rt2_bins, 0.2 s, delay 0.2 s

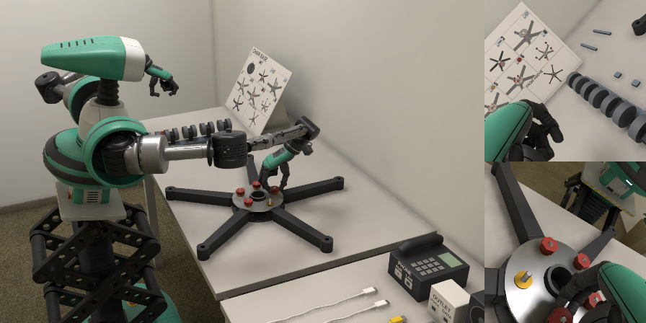R 546 -184 62, 0 -1 -100, -96 28 -1, 21, tips 15 29 124, 24 65 125, 6 66 124, -10 40 62, -21 39 56. L 357 462 182, 1 1 -100, -97 26 -1, 21, tips 17 -22 107, 17 -72 108, 7 -44 75, -9 -40 66, -22 -39 60. Base. Camera -85 -1573 954, 31 83 -46, 93 -37 -3

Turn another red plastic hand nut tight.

0 128 129 128 129 129 40 238 129 129 128 128 128 128 128 128 128 128 128 127 128 128 127 128 128 128 128 128 128 199 128 128 128 128 128 128 128 128 128 128 128 128 128 128 128 128 128 128
